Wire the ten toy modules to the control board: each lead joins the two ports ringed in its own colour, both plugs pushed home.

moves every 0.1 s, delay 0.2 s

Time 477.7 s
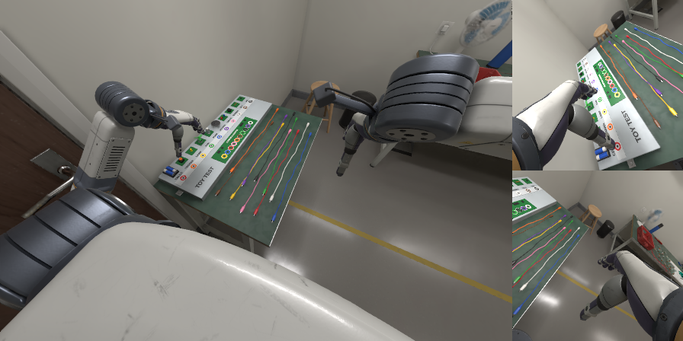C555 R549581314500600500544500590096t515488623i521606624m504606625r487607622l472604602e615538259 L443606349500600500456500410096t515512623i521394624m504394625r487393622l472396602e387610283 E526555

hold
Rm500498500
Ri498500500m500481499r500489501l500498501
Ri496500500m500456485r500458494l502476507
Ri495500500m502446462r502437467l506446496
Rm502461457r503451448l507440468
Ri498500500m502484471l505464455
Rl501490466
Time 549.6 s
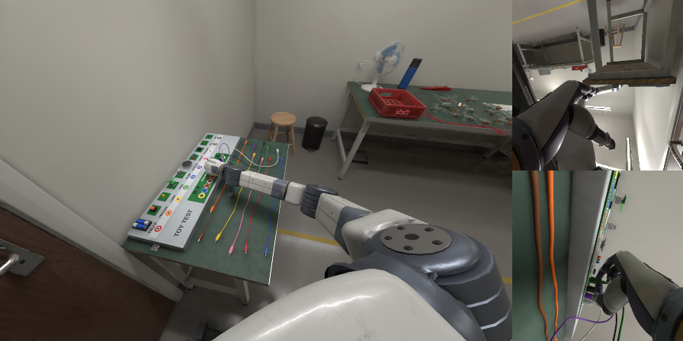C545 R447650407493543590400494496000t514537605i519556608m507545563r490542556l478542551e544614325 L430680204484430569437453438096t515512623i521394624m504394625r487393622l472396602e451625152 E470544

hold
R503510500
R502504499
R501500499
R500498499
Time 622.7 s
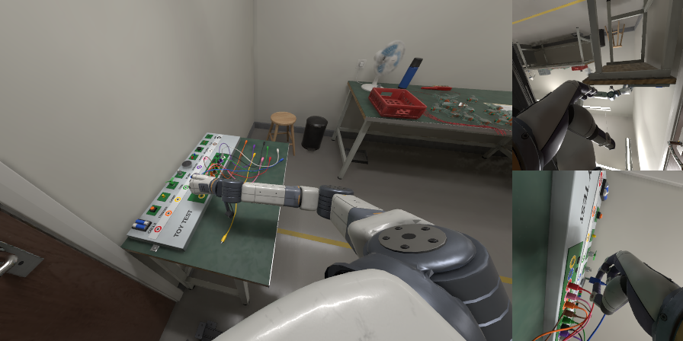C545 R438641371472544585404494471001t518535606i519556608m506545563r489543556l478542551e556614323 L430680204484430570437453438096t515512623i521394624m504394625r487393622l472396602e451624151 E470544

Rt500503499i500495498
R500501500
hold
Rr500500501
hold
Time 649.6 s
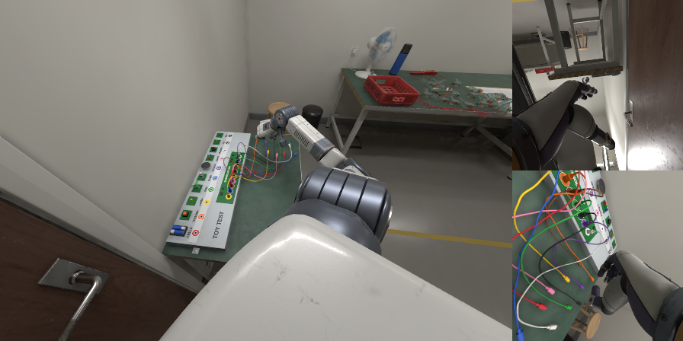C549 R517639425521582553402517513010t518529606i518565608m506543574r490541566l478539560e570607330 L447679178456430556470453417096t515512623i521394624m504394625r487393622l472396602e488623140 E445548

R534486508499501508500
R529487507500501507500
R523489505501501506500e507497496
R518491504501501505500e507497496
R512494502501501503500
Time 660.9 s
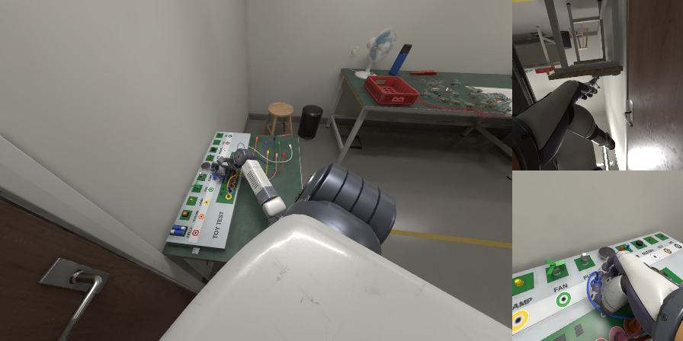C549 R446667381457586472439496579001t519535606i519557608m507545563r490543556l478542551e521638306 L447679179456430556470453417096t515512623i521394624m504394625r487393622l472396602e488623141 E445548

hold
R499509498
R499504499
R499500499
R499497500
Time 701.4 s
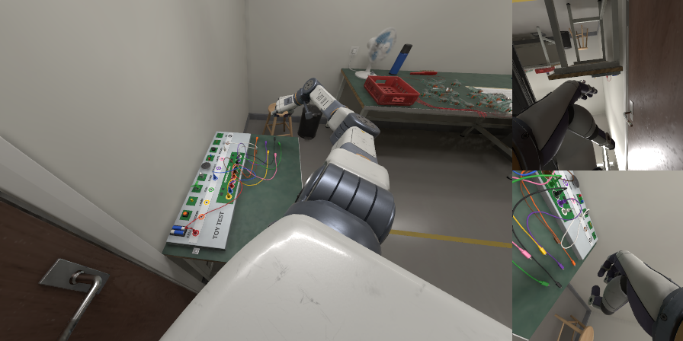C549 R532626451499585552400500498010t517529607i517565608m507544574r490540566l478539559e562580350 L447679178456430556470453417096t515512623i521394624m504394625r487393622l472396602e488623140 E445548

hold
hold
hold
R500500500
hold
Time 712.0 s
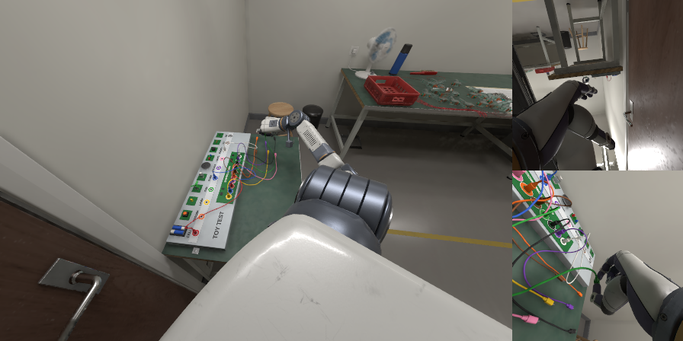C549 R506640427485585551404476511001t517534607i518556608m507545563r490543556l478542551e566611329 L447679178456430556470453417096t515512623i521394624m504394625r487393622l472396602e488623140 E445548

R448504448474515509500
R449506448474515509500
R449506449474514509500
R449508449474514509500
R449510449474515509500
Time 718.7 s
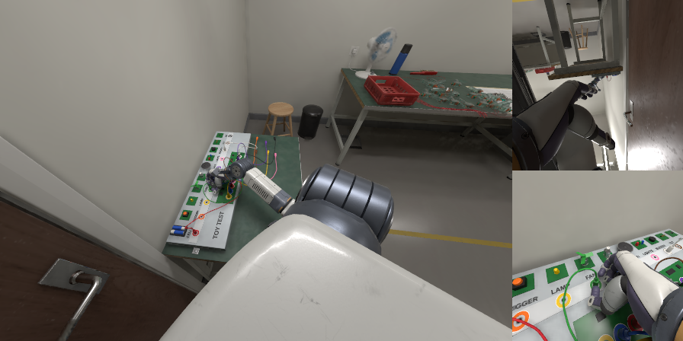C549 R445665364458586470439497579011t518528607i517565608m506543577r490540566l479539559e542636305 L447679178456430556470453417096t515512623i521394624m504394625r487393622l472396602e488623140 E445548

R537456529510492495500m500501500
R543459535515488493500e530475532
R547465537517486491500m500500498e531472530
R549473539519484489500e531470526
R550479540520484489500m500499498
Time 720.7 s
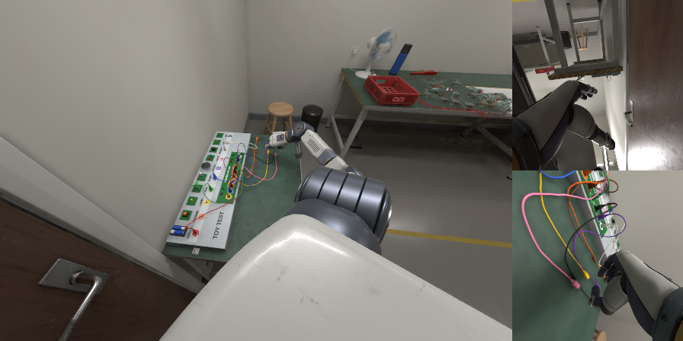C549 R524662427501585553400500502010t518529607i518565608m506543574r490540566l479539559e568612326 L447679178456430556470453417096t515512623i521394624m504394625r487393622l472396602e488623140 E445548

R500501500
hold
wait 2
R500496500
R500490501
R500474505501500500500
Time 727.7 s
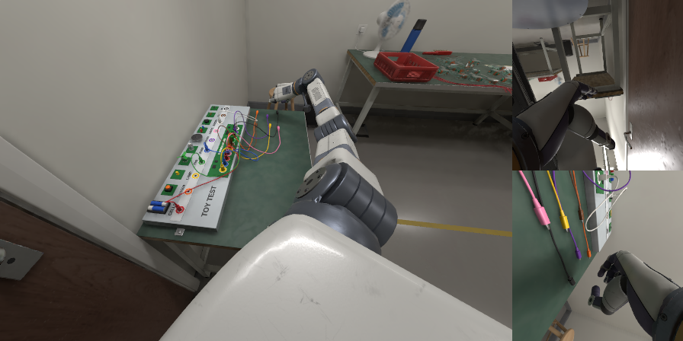C549 R527612462494570571400500491010t518529607i518565608m506543574r490540566l479539559e556583352 L447680178456430556470453417096t515512623i521394624m504394625r487393622l472396602e487625141 E445548

R500506500 Le505507497
hold
hold
L500501500
hold
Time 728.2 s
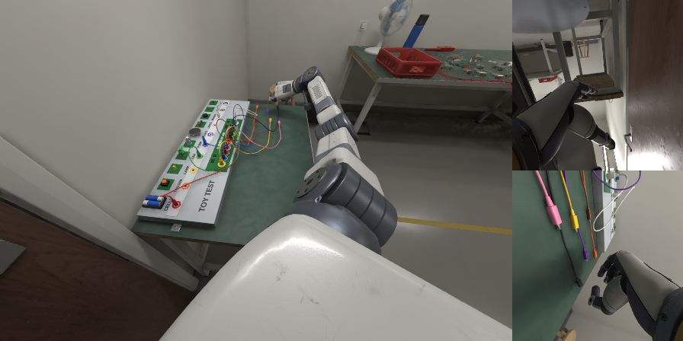C549 R527610462494570572400500491010t518529607i518565608m506543574r490540566l479539559e556582352 L447679178456430556470453417096t515512623i521394624m504394625r487393622l472396602e489623140 E445548

hold
hold
R499500500e505495499
R499500501500501500500e508492498
Re507493499
R500500500
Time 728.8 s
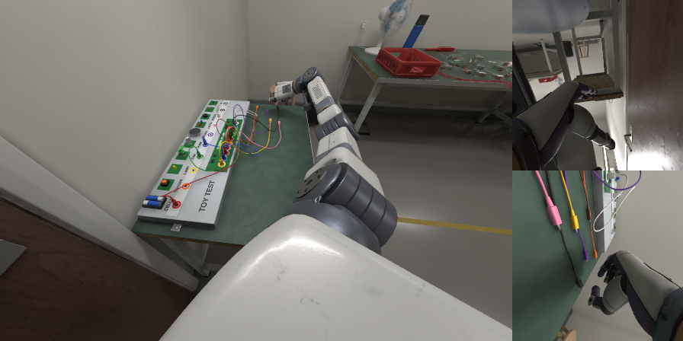C549 R527610462494570572400500492010t518529607i518565608m506543574r490540566l479539559e558581352 L447679178456430556470453417096t515512623i521394624m504394625r487393622l472396602e488623140 E445548

hold
hold
R500507504503500503500
R500516509505501505500
R500528514507501507500
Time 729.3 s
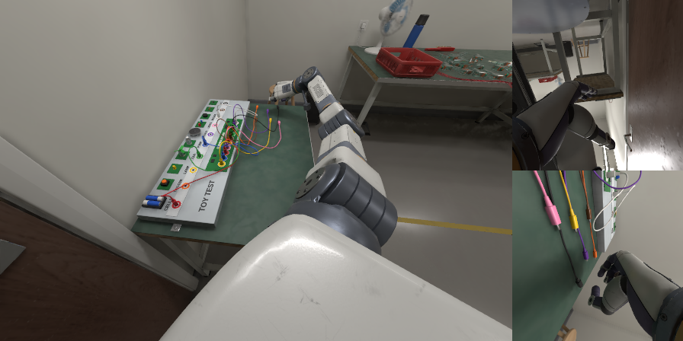C549 R527610462494569572400499492010t518529607i518565608m506543574r490540566l479539559e558580352 L447679178456430556470453417096t515512623i521394624m504394625r487393622l472396602e489623140 E445548

R499532515508501507500
R498526509505500505500
R498515503
R500505500
R500503500500500500500
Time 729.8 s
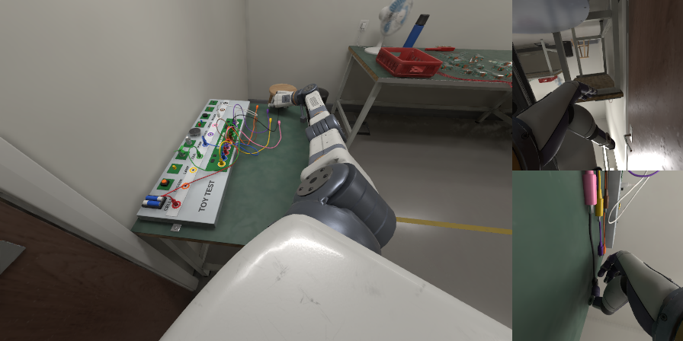C549 R527621467488561578401491493010t517529606i518565608m506543574r490540566l479539559e549584354 L447679178456430556470453417096t515512623i521394624m504394625r487393622l472396602e489623140 E445548

Rt501500500
hold
R500502500
hold
Rt502500501
Rt501505500i500495500
Ri501495500
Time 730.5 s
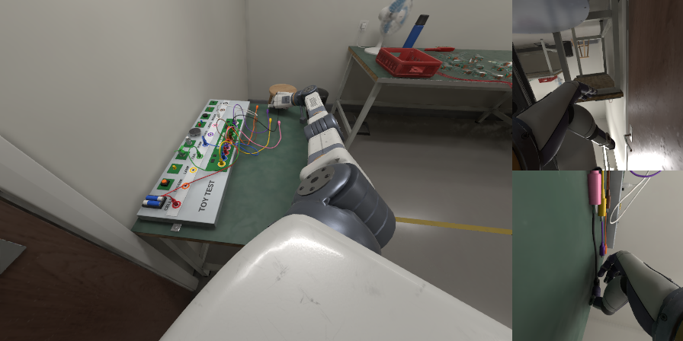C549 R527622468488561578401491492010t516529606i518565608m506543574r490540566l479539559e548584355 L447679178456430556470453417096t515512623i521394624m504394625r487393622l472396602e488623140 E445548

Rt501504500i501495500
Ri500495500
Rt501502500i500495500
Rt501498500i500495500
Rt501500500i500498499
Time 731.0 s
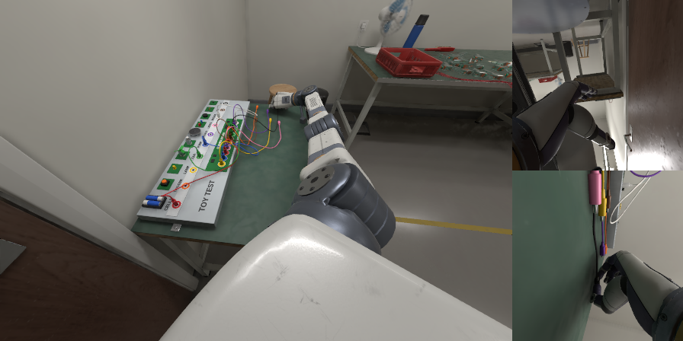C549 R527622468488561578401491492002t516534606i518558608m506543574r490540566l479539559e548584355 L447679178456430556470453417096t515512623i521394624m504394625r487393622l472396602e488623140 E445548

Rt502504498i501496497m500501498r500500498l500500499
Rt502508496i502493495m500500497r500500497l501500497
Rt502508496m500500497r500500497
Rt502509496i502491495m500500497r500500497l501501497
Rm500500497r500500497
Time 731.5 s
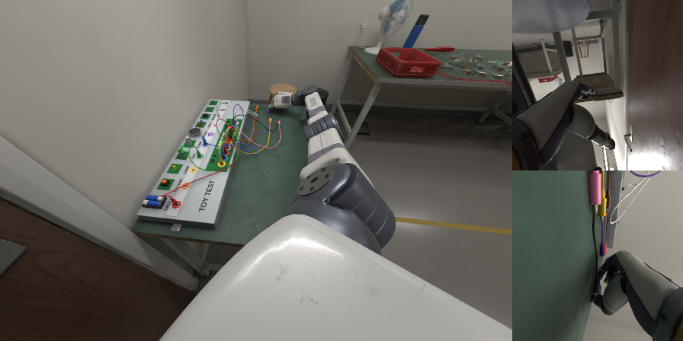C549 R526622468488561578401491492001t517534606i519556607m506543572r490540563l479539557e548584355 L447679178456430556470453417096t515512623i521394624m504394625r487393622l472396602e488623140 E445548

Rm500500497r500500497l500500498
Rm500500497r500500497l500500498
hold
R501502500m500500497r500501498l500501498 L500499500
R501498500e501496499 L500495500e499495500
R501490500e501488499 L500487500e499487500
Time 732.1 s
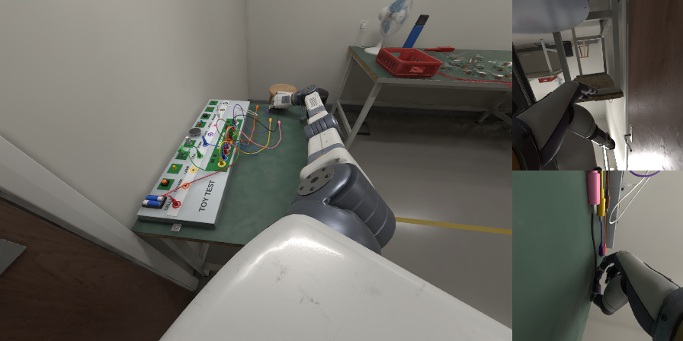C549 R526621468488561578401491493000t517535606i521556608m506543566r491540559l479540553e548584355 L447679178456430556470453417096t515512623i521394624m504394625r487393622l472396602e489623140 E445548

R501479500t501507496i499492496m500501498r499501499l500501499e502481499 L500478500e501478499
R500471500t501504498i498495498e504477499 L500472500e505473498
R500472500t501503498i499496498m500501499r499501499e503478499 L500473500e504474498
R500476500i500496498r500502499e501479499 L500477500e501477500
R500479500e500479500 L500479500e499479501
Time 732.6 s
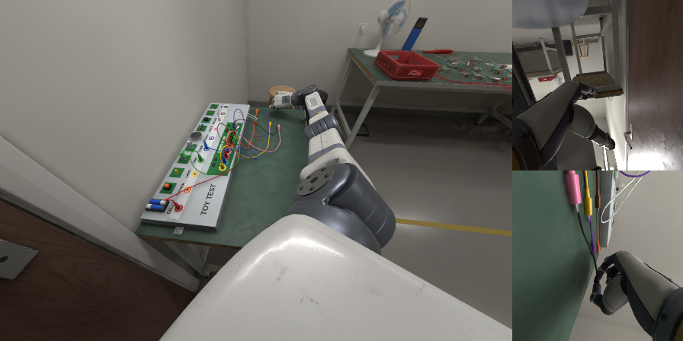C549 R527621468489561578401491493001t518534606i519556608m506544563r490541557l478542552e549584354 L447677178456430556470453417096t515512623i521394624m504394625r487393622l472396602e490622139 E445548

R499481500e499479500 L500481500e497481502
R500487500e497480501 L500487500e494485504
Re497489500 Le494493504
hold
hold
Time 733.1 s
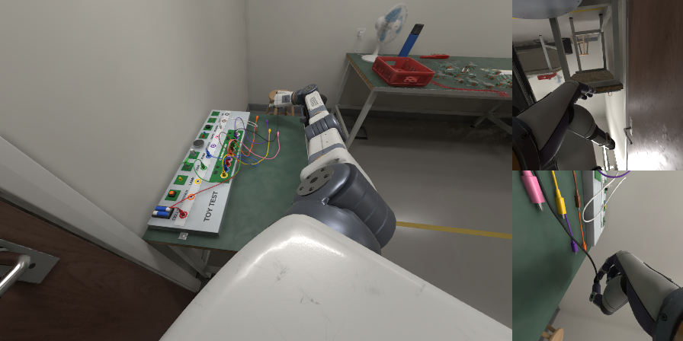C549 R527622468489561578401491493001t518534606i518556608m506545563r490543556l478542551e549583355 L447678178456430556470453417096t515512623i521394624m504394625r487393622l472396602e488623140 E445548

hold
hold
hold
R499497500
R496493500499501501500
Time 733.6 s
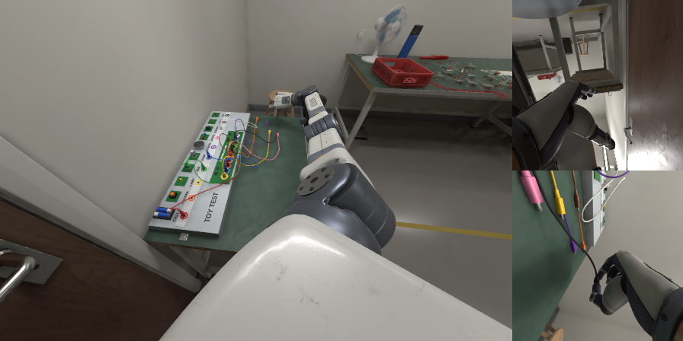C549 R527622467489561578401491493001t518534606i518556608m506545563r490543556l478542551e549584354 L447679178456430556470453417096t515512623i521394624m504394625r487393622l472396602e488623140 E445548

R486485500496507506500
R474479500491514512500
R463478500485521519500
R459480500482525523500t499503498
R458486500481527525500m500500501
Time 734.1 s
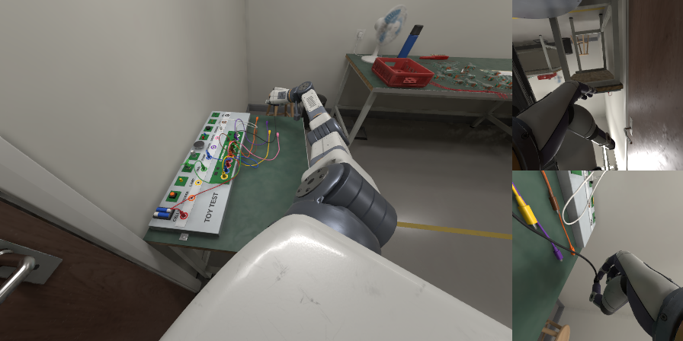C549 R518615467492568573403477510001t518534606i518556608m506545563r490543556l478542551e552587352 L447679178456430556470453417096t515512623i521394624m504394625r487393622l472396602e488623140 E445548

R460489500482527525500t499504498i501495497
R462492500482526524500t500505498i501494497e489504502
R462493500482526524500t500506497i501493496m500500499e475513502
R460495499481527525500t501507497i502492496e461521502
R459498500480529526500t501505498i501494497e455518502
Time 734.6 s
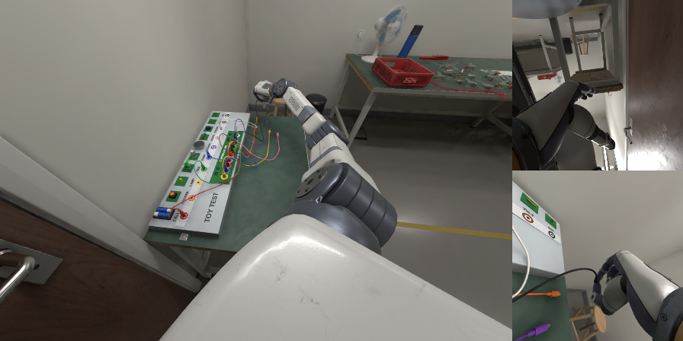C549 R501611467490583555429455554001t517534606i518556608m506545564r490543556l478542551e551588352 L447679178456430556470453417096t515512623i521394624m504394625r487393622l472396602e488623140 E445548

R458499500479530526500t501506497e451512503
R457501500478531527500t501507497i501493496
R456504499478531527500t501508496i502492495
R455508499479531527500t501509495i502491495
R457512499480529525500
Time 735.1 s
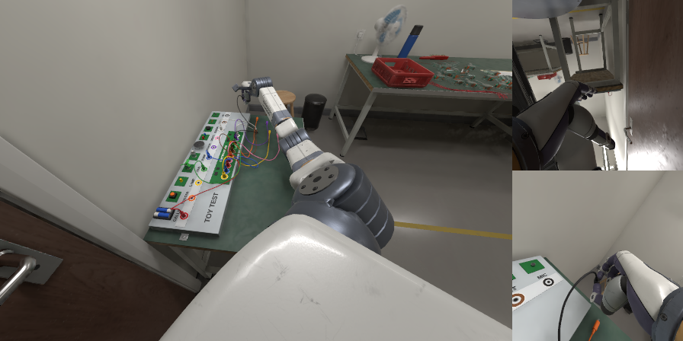C549 R480611466472590533484462591001t517534606i519556608m506545563r490543556l478542551e530595353 L447679178456430556470453417096t515512623i521394624m504394625r487393622l472396602e488623140 E445548

R459518499481527523500
R465523499485522519500
R475526499491514511500
R487524499496506505500t501507497i501493496
R495517500t501504498i500495497l500500499
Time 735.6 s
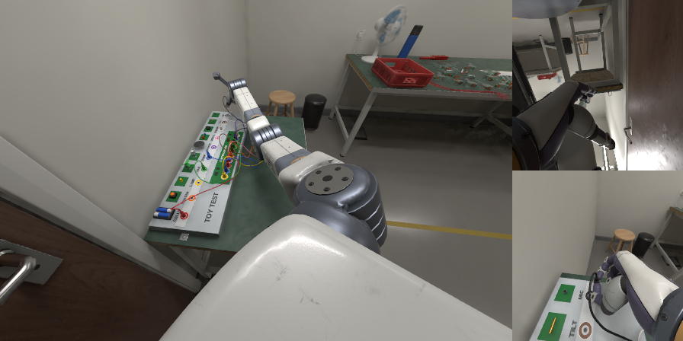C549 R459620465450583524536495593001t517535606i519556608m506545563r490543556l478542551e504589354 L447679178456430556470453417096t515512623i521394624m504394625r487393622l472396602e488623140 E445548

R499509501t501503498
Ri500496498m500500501l501500500
R500500500l500500501
hold
hold
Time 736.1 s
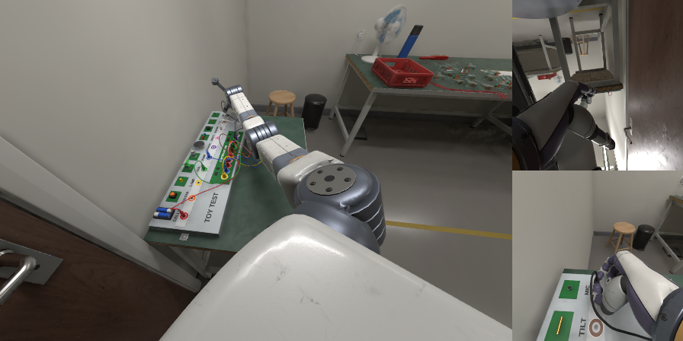C549 R457624465449583524537497593001t517534606i518556608m506545563r490543556l478542551e502589353 L447679178456430556470453417096t515512623i521394624m504394625r487393622l472396602e488623140 E445548

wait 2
R500503500
R501506500499501500500t500506497i501493496r500500501l501500500
R500508500t501508496i502492495
R500508500r500500499
R500508500t501509496i502491495m500500499
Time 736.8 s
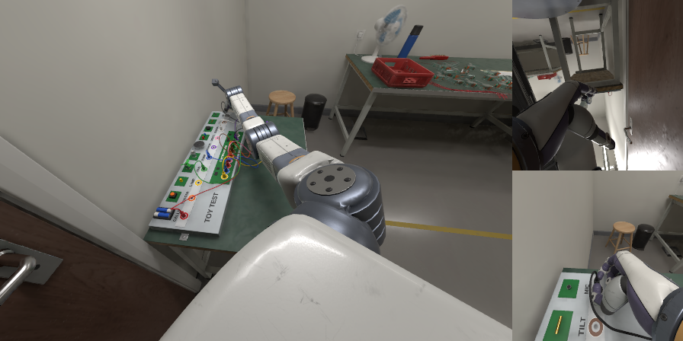C549 R457626465449583523538497592001t517534606i519556608m506545563r490543557l478542552e502588353 L447679178456430556470453417096t515512623i521394624m504394625r487393622l472396602e488623140 E445548

R500507500
R500506500
R501505499
R501506499
R501507499t501511495i501489494
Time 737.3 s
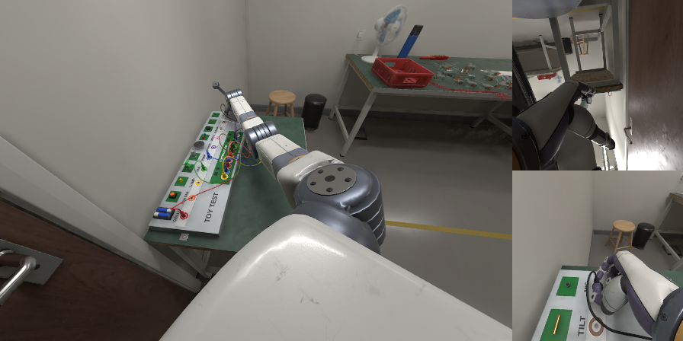C549 R457629465449583523538497592001t517535606i520556608m506545563r490543556l478542551e502588354 L447679178456430556470453417096t515512623i521394624m504394625r487393622l472396602e488623140 E445548

Rt502512494i502487493
Rt502514492i503486491
Rt502516491i504484490
Rt502518490i504483489
Rt502518489i504482488
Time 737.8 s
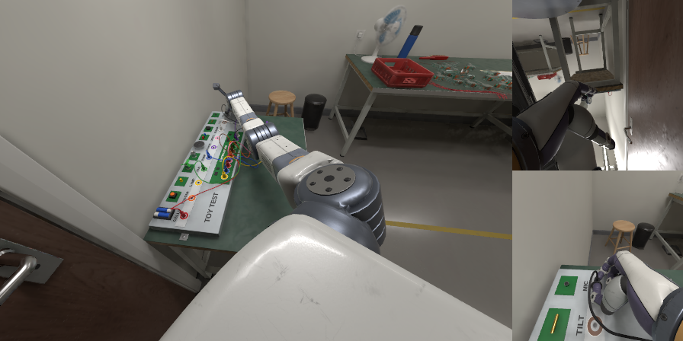C549 R457630465449583524538497592001t517535606i518556608m506545562r490543556l478542551e502589353 L447679178456430556470453417096t515512623i521394624m504394625r487393622l472396602e488623141 E445548

R500506500t503522486i505478484
R500507500t503523485i505478483
R500509499t503524485i505477483
R499511499
R499513499
R499514499
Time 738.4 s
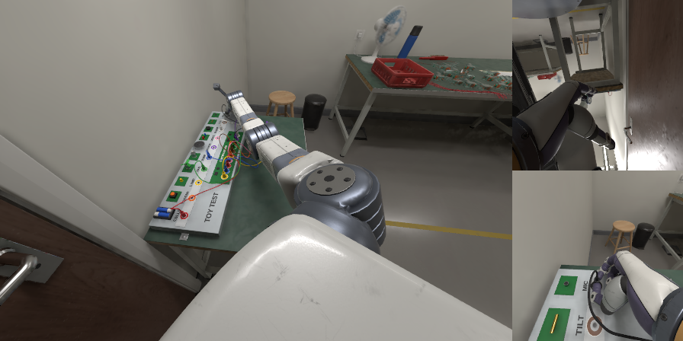C549 R458630466449583524538497592001t518535606i519556608m506545562r490543556l478542551e502589354 L447679179456430556470453417096t515512623i521394624m504394625r487393622l472396602e488623141 E445548

R499516499
R499518498
R499520498
R499522498 L500499502
R498518499
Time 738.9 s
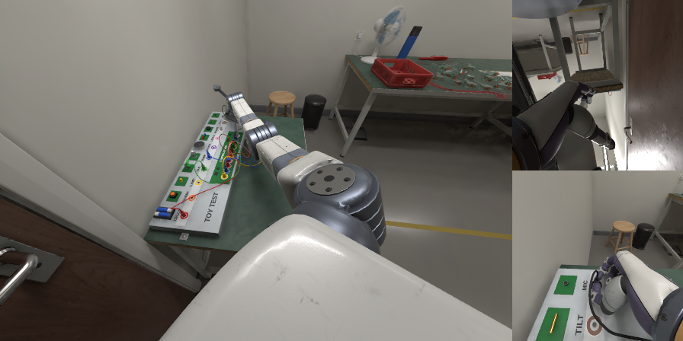C548 R458631466449582524538496592000t518535606i519556608m506545562r490543556l478542551e502589354 L447679179456430556470453417096t515512623i521394624m504394625r487393622l472396602e488623141 E445548

hold
hold
hold
R498511499t501513493i502487492
R498508499t500501500i500499500
R499505500t499498500i499502500
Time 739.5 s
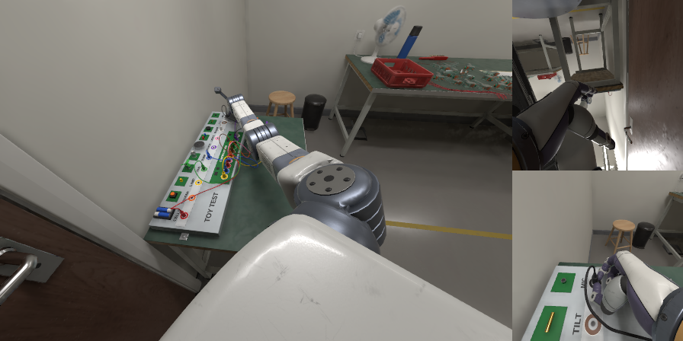C548 R458633466449582524538497592000t517535606i519556608m506545562r490543556l478542551e502589354 L447679179456430556470453417096t515512623i521394624m504394625r487393622l472396602e488623141 E445548

R499502500t499495501i499504500
R500501500t500492502i499508500m500499503r500499502l500499502
R500499500t500492503i499508500m500499506r500500504l500499504
R500497500t499494501i499504500m500500506r500499504l500499503
R499495500t499496500m500500506r500497504l501499505
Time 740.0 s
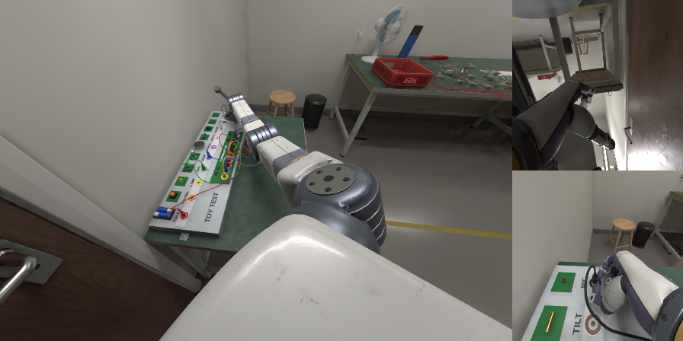C549 R458633465449583523538498592008t518530606i518562608m506544564r490542557l478541552e503590353 L447679178456430556470453417096t515512623i521394624m504394625r487393622l472396602e488623140 E445548

R497492501t500501500i500499500m500500506r500498504
R496489501t500504500r500499505l501499504
R496491501l500500502
Rm500500501l500500501
hold
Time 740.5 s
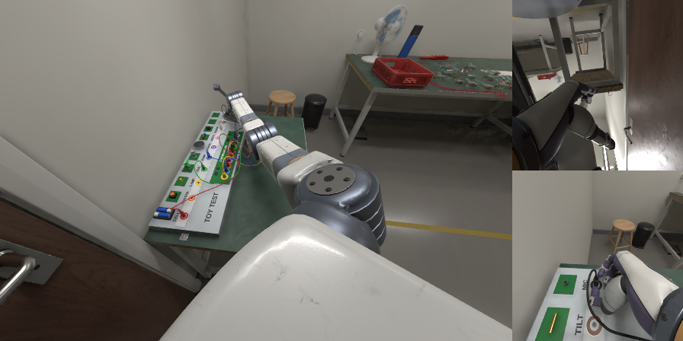C549 R457630465449583523538498592010t517529607i518564608m506543573r490540565l479539559e502589353 L447679178456430556470453417096t515512623i521394624m504394625r487393622l472396602e489623140 E445548

hold
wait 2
Rt500504500i500495500
hold
Ri500495500
Rt500502500i501495500
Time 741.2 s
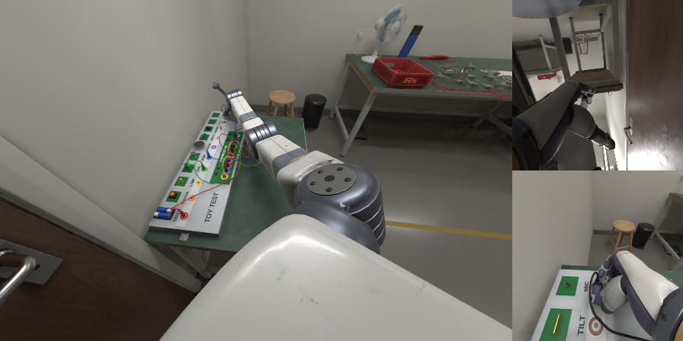C549 R457629465449583523538497592004t517533607i518560608m506543574r490540566l479539559e502589353 L447679178456430556470453417096t515512623i521394624m504394625r487393622l472396602e488623140 E445548

Rt500502500i501495500
Rt500498499i500499499
Rt501507495i501492494m500500499r500500499l500500499
Rt502517489i503484488m500500497r500500497l500500497
Rt503522486i505480485l501500497
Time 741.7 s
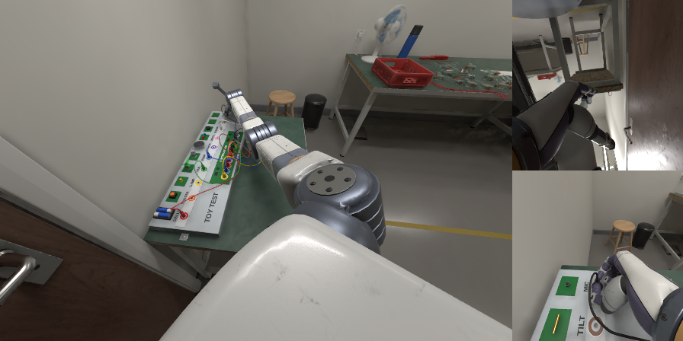C549 R457629465449583523538498592001t517534606i519557607m506543574r490540565l479539559e502589353 L447679178456430556470453417096t515512623i521394624m504394625r487393622l472396602e488623140 E445548

Rm500500497r500500497
R500500500t503523485i505478484m500500497r500500497l501501498
R500502500m500500497l500500498
R500504500m500500497r500500497l500500498
R500506499m500500497l500500498
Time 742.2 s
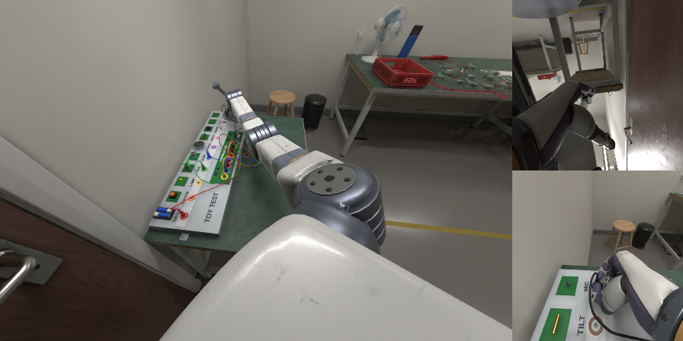C549 R457629465449583523538497592000t517535606i518557608m506543569r490540561l479540555e502589353 L447679178456430556470453417096t515512623i521394624m504394625r487393622l472396602e488623140 E445548

R500508499m500500497r500501497l500501498
R500511499
R500513499m500501498l500501498
R500515499m500501498r499501499
R500517498
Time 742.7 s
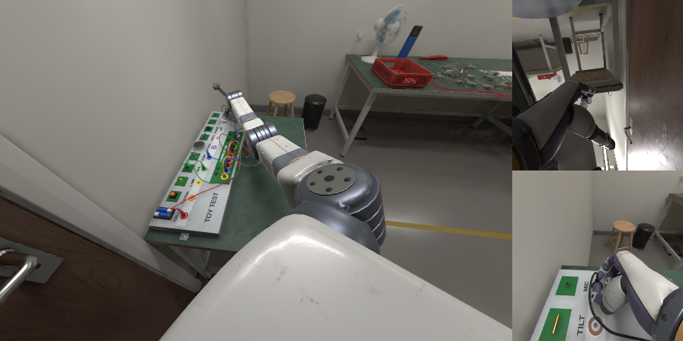C549 R457629466449582524538497592000t518535606i518557608m506544565r491541557l479541552e502589354 L447679179456430556470453417096t515512623i521394624m504394625r487393622l472396602e488623141 E445548

R499516499
R499517499m500501499r500501499l500501499
R499519498
R499521498
R499523498
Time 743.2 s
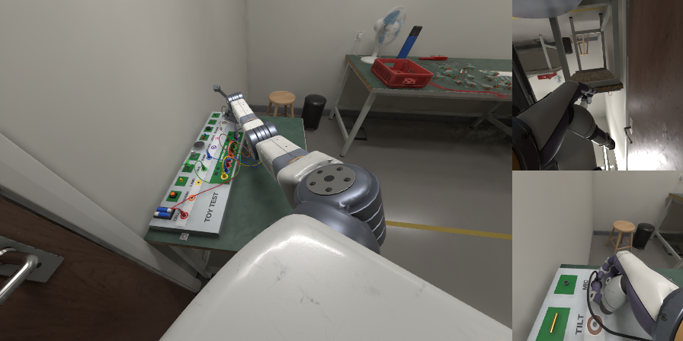C548 R457631466448582525538496592001t519535606i518557608m506545563r490542556l478542551e502589354 L447679179456430556470453417096t515512623i521394624m504394625r487393622l472396602e488623141 E445548

R499524498
hold
R498523498
hold
hold
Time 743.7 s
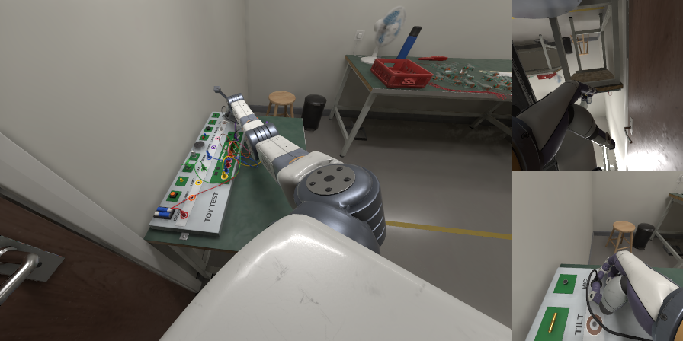C548 R457632466448582525538496592001t520535605i519557607m506545562r490542556l478542550e502589354 L447679179456430556470453417096t515512623i521394624m504394625r487393622l472396602e488623142 E445548

R498513499
R498506500
R498501501
R497497501
R497497501
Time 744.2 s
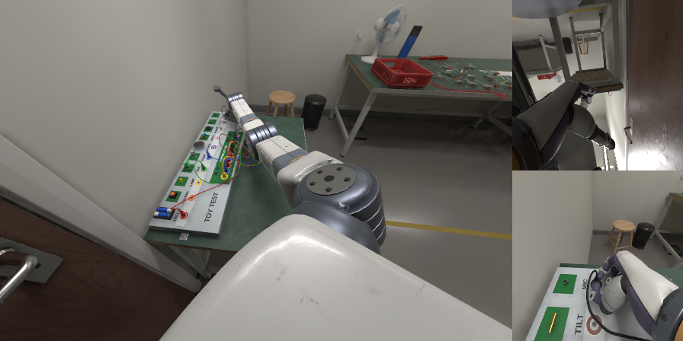C549 R458631465449583523538497592001t520535606i519557607m506545562r490542556l478542550e502589353 L447679178456430556470453417096t515512623i521394624m504394625r487393622l472396602e488623141 E445548

R497497501
hold
hold
Rt501513493i503488493
R498499500t501500500i500499500
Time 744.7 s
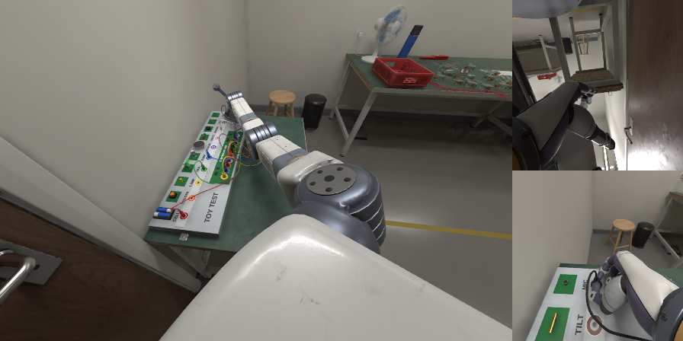C549 R458631465450583523538498592001t519535606i518556608m506545562r490542556l478542550e502589353 L447679178456430556470453417096t515512623i521394624m504394625r487393622l472396602e488623140 E445548

Rt500498500i500502500
R498501500t500495501i499504500
R498500500t500493501i499508499m500499503r500499502l500499501
R500499500t499496500i499507499m500499506r500498506l501498505
R502496499i500504500r500500505l500499504
R505492499t499501499m500500506r500500503l501499505
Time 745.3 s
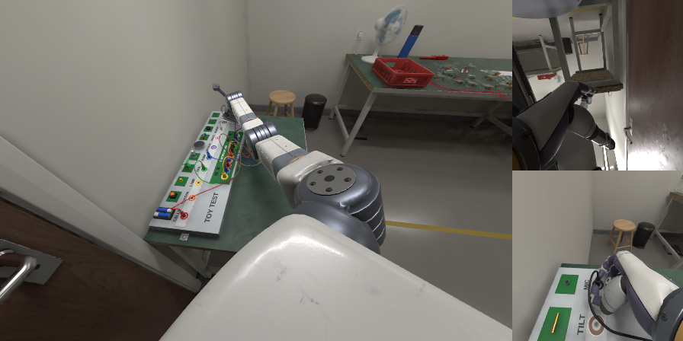C549 R457631465449583523538498592011t519528607i518564608m506544566r490541558l478541552e502589353 L447679178456430556470453417096t515512623i521394624m504394625r487393622l472396602e489623140 E445548

R512478497501498499500m500500505r500500502l501499504
R520462495502494496500m500499505r500500502
R530452493507484489500t499500500r500500502l500500502
R536451492511474482500r500500502l500500502
R538459492514467478500r500500502
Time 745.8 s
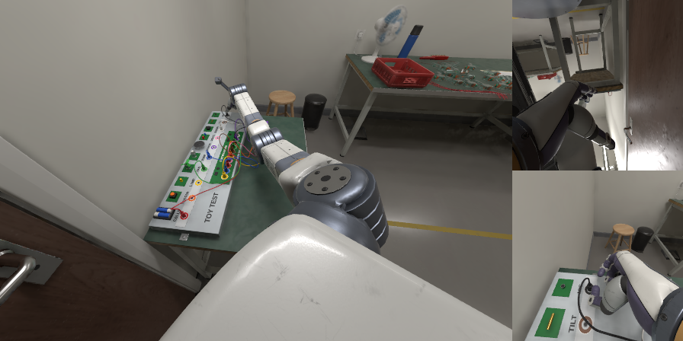C549 R464618463453585522530492595010t518529606i518565608m506543574r490541563l479539558e510594352 L447679178456430556470453417096t515512623i521394624m504394625r487393622l472396602e489623140 E445548

R537469493514464476500
R536480494514463475500r500499501
R536487495515463476500r500499501
R536494495515463476500
R535500494515464476500
